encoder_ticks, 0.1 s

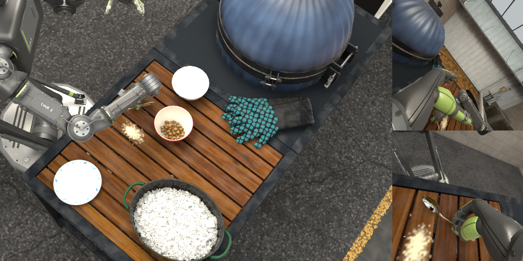R joints 58 21 -64 74 79 -93 -71, 465 -108 793, 3 -32 -95, -48 83 -30, 0, tips 15 38 124, 23 51 124, 6 50 123, -10 43 56, -22 42 51. L joints 12 14 6 140 -120 69 -104, 409 90 1114, 14 -99 -3, -99 -14 5, 96, tips 15 12 123, 21 -106 124, 4 -106 125, -13 -107 122, -28 -104 102. Torso joints 401. Camera 616 -983 2546, 5 41 -91, 99 6 8
2706,2293,1315,2885,2945,987,1243,0,15,38,124,23,51,124,6,50,123,-10,43,56,-22,42,51,2184,2204,2121,3645,677,2831,864,96,15,12,123,21,-106,124,4,-106,125,-13,-107,122,-28,-104,102,401

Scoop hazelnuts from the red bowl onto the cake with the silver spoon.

2716,2299,1324,2903,2953,974,1253,0,17,57,116,22,45,121,5,47,121,-11,44,55,-21,42,51,2183,2204,2121,3645,677,2831,864,96,15,12,123,21,-106,124,4,-106,125,-13,-107,122,-28,-104,102,401
